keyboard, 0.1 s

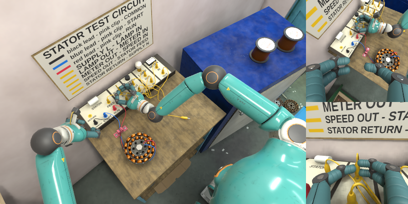R -196 877 532, -77 10 63, 63 -5 78, 3, tips 0 -11 129, 12 9 131, -12 10 131. L -263 726 280, 14 86 50, 94 4 -34, 29, tips 0 24 130, 12 -23 131, -12 -22 131. Base. Camera 942, -3 88 46, 100 3 0

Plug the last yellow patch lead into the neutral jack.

R> x3
